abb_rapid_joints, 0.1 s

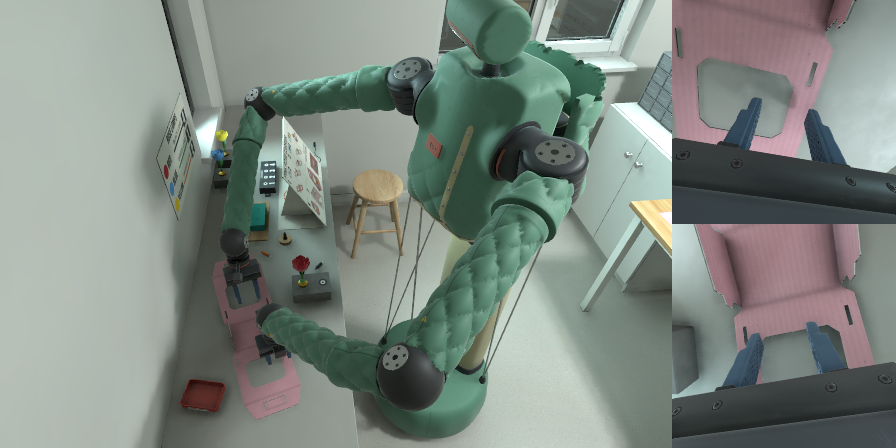R joints 65 54 -99 103 76 -50 -30, 684 -244 65, 4 30 -95, 99 -16 0, 50. L joints 77 22 -117 94 74 -57 -20, 687 -14 33, -1 -5 -100, -99 17 0, 50. Torso joints 913. Base. Camera 883 675 1244, -36 -62 -69, -86 51 -1
T_ROB_R: MoveAbsJ [65.1,53.6,-99.4,103.3,76.2,-50.2,-29.9], vmax, fine, tool0;
T_ROB_R: g_MoveTo 49.7;
T_ROB_L: MoveAbsJ [77.0,21.6,-117.5,93.9,74.0,-56.5,-20.0], vmax, fine, tool0;
T_ROB_L: g_MoveTo 49.7;
Set_torso [912.6];
Set_base [0.0,0.0,0.0];

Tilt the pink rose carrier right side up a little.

T_ROB_R: MoveAbsJ [63.8,49.0,-98.3,99.9,76.6,-48.1,-28.9], vmax, fine, tool0;
T_ROB_L: MoveAbsJ [77.0,22.0,-119.6,95.6,71.4,-57.3,-17.3], vmax, fine, tool0;
